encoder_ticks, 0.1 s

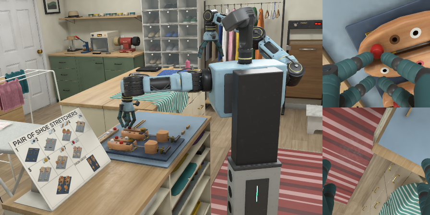R joints 127 -16 -108 29 133 -108 -44, 463 58 1296, 1 1 -100, 0 100 1, 112, tips 19 -66 131, 19 66 131, -19 66 131, -19 -66 131. L joints 77 103 -91 101 -96 82 -139, 286 572 967, -9 10 -99, -74 -67 0, 8, tips 18 13 130, 19 -11 129, -19 -9 129, -19 9 129. Torso joints 756. Base. Camera -1408 498 1605, 95 -7 -31, -9 -99 -5
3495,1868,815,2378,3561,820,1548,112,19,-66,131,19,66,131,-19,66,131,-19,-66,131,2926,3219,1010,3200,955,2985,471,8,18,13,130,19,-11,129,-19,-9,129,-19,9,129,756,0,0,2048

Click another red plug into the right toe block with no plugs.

3495,1868,815,2378,3561,820,1548,112,19,-66,131,19,66,131,-19,66,131,-19,-66,131,2927,3220,1015,3200,956,2991,471,2,19,12,129,19,-10,129,-19,-9,129,-19,9,129,756,0,0,2048
